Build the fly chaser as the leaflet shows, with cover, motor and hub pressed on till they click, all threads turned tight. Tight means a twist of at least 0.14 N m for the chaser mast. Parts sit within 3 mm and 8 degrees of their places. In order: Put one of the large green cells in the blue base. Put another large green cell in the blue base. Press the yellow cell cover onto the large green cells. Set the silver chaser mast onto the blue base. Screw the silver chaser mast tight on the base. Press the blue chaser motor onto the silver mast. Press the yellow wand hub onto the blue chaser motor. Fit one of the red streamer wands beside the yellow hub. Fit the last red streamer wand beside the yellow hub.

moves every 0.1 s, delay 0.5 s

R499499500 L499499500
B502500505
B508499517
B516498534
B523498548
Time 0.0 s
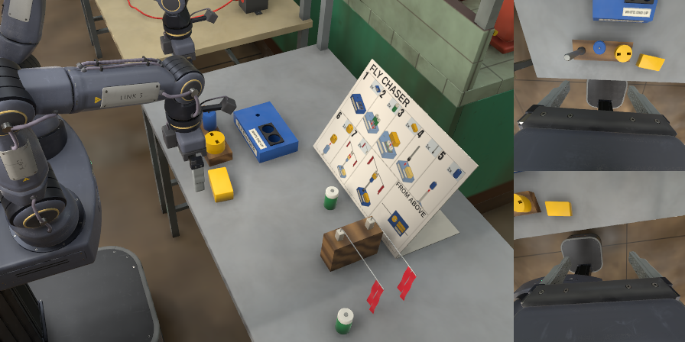C548 R474710446500600500536500407110e414626402 L462720537500600500536500407110e390631546

B528498559
B531498565
B532497568
B530497565
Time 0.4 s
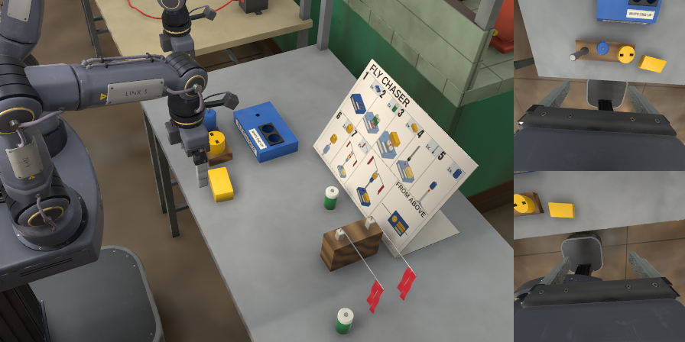C548 R478710452500600500541500409110e421626406 L461719543500600500541500409110e389631548

B527498558
L498499499 B522499546
B515499532
B507499516
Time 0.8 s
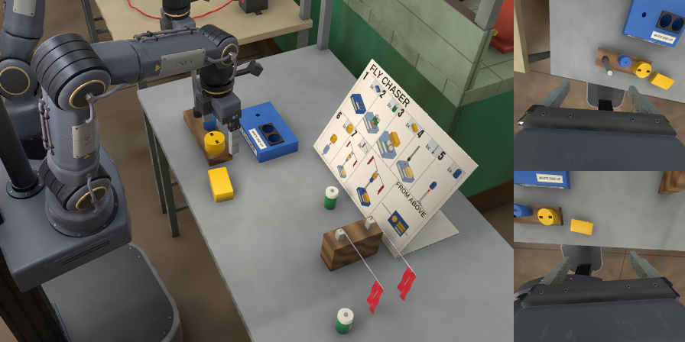C548 R492710479500600500558500418110e444626422 L458720564500600500557500418110e386631555

hold
hold
hold
hold
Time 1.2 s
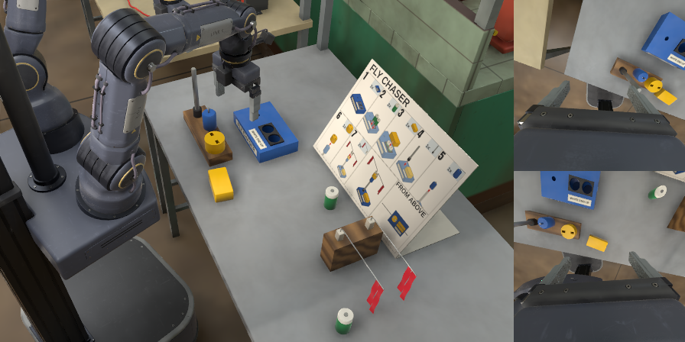C548 R498710500500600500569500427110e458626437 L452720580500600500568500427110e382631560

hold
hold
R508506495500500500460
R519513491500500500460
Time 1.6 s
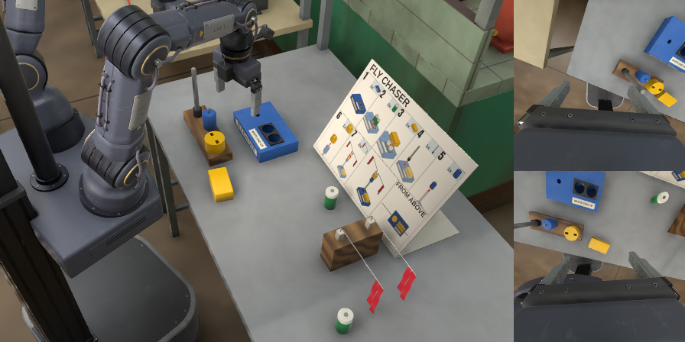C548 R498710500500600500569500428110e459626437 L452720580500600500569500427110e382631560

R531520488500500500460
R537525485
R541528482500500499460
R541528482500500499472
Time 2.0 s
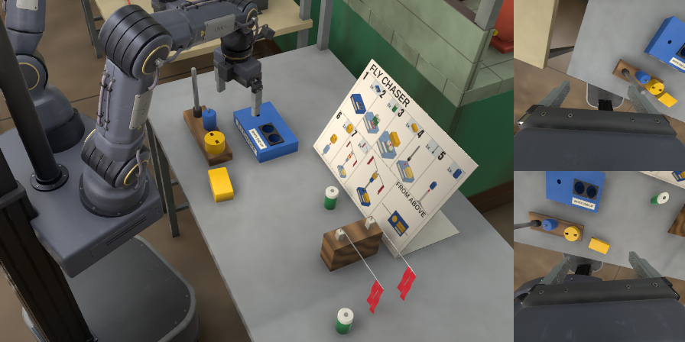C548 R499711500500600500569500428110e460626438 L452720580500600500569500427110e382631561

R542529482
R543529482
R542528482
R542529482
